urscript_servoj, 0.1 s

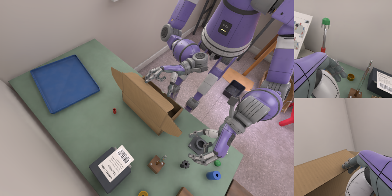R joints 38 10 -62 108 -56 -95 125, 484 -21 181, 81 13 -57, 39 -85 35, 96, tips 15 -12 123, 25 106 124, 4 104 125, -10 40 66. L joints 33 30 -8 107 24 -58 71, 579 232 186, 43 -56 -71, -79 -61 0, 54, tips 15 -12 124, 24 -81 125, 7 -81 126, -10 -40 66. Torso joints 467. Base. Camera 818 166 686, -44 -30 -85, -70 71 11
servoj([0.6706, 0.1743, -1.0792, 1.8803, -0.9827, -1.6590, 2.1758]) # right
rq_move(0) # right
set_thumb([0.015, -0.012, 0.123]) # right
set_index([0.025, 0.106, 0.124]) # right
set_middle([0.004, 0.104, 0.125]) # right
set_ring([-0.010, 0.040, 0.066]) # right
servoj([0.5845, 0.5276, -0.1317, 1.8692, 0.4102, -1.0057, 1.2313]) # left
rq_move(112) # left
set_thumb([0.015, -0.012, 0.124]) # left
set_index([0.024, -0.081, 0.125]) # left
set_middle([0.007, -0.081, 0.126]) # left
set_ring([-0.010, -0.040, 0.066]) # left
set_torso([0.467])
set_base([0.000, 0.000, 0.0000])

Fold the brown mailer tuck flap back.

servoj([0.6710, 0.1752, -1.0772, 1.8795, -0.9786, -1.6565, 2.1768]) # right
set_thumb([0.015, -0.012, 0.124]) # right
set_index([0.023, 0.107, 0.124]) # right
set_middle([0.006, 0.107, 0.125]) # right
set_ring([-0.010, 0.041, 0.065]) # right
servoj([0.5854, 0.5272, -0.1321, 1.8679, 0.4102, -1.0055, 1.2310]) # left
set_middle([0.007, -0.082, 0.126]) # left
set_ring([-0.010, -0.040, 0.065]) # left
set_base([0.000, 0.000, 0.0001])
